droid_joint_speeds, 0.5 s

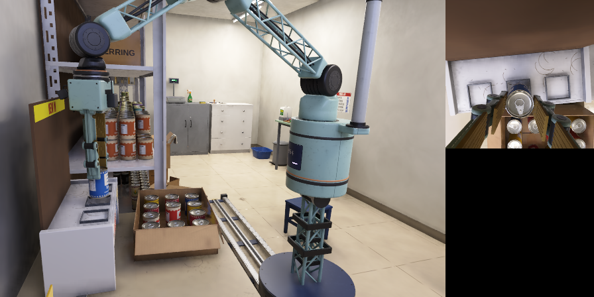R joints -20 59 66 0 56 33, 961 336 1003, -1 0 -100, -22 -97 0, 51. Torso joints 250. Base. Camera 869 1215 1244, -29 -93 -21, -96 29 4

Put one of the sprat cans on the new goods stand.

[0.00, 0.01, -0.01, 0.00, 0.01, -0.01, 0.76, 0.000, 0.000, 0.000, 0.000]
